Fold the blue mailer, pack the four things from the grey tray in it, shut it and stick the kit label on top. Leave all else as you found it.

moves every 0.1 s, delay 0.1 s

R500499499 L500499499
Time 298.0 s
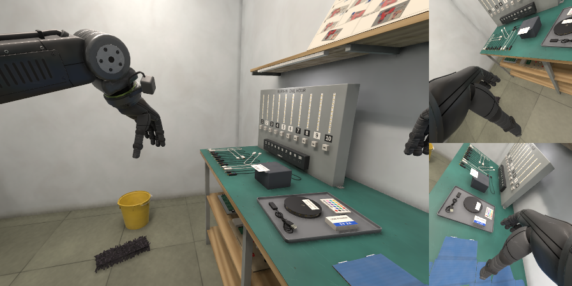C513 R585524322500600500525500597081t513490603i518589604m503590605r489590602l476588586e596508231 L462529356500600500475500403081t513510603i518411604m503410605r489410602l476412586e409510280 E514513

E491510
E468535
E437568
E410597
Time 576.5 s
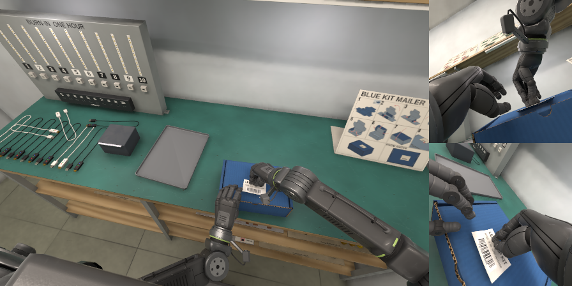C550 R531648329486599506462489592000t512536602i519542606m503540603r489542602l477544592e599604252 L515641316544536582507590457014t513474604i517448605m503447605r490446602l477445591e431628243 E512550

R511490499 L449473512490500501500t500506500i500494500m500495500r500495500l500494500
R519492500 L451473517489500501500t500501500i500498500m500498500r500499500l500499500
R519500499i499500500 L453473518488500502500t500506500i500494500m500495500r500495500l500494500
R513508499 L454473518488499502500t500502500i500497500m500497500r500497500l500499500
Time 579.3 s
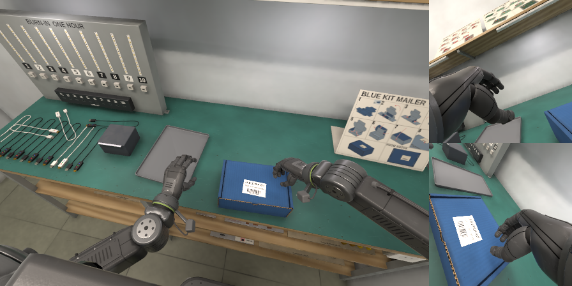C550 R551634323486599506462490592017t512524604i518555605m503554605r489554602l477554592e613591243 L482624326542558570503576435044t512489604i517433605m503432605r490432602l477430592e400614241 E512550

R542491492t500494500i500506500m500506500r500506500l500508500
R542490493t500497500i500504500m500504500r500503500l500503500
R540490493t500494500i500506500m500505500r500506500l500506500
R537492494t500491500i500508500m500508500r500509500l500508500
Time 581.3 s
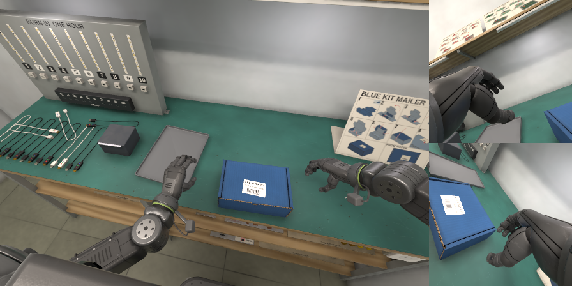C550 R573629320486599505462490592044t512511604i518567605m503568605r489568602l477569592e622577231 L482624326542558570503576435044t512489604i517433605m503432605r490432602l477430592e400614241 E512550

hold
hold
hold
hold
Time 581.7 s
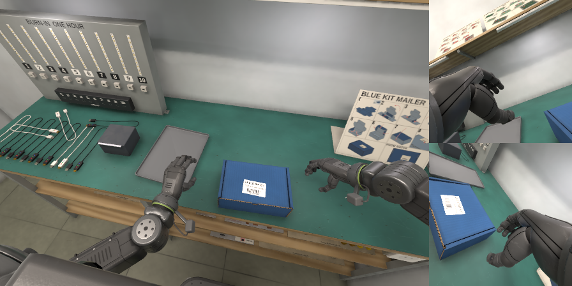C550 R573629320486599505462490592044t512511604i518567605m503568605r489568602l477569592e622577231 L482624326542558570503576435044t512489604i517433605m503432605r490432602l477430592e400614241 E512550

done
